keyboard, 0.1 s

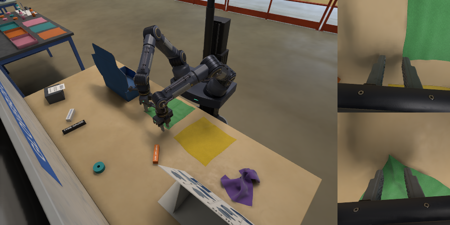R -195 841 909, 0 100 0, 13 0 99, 34. L -75 841 732, 5 100 5, 72 -7 70, 28. Base. Camera 1675, -4 70 71, 100 6 0

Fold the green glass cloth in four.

R> r1 L> r2
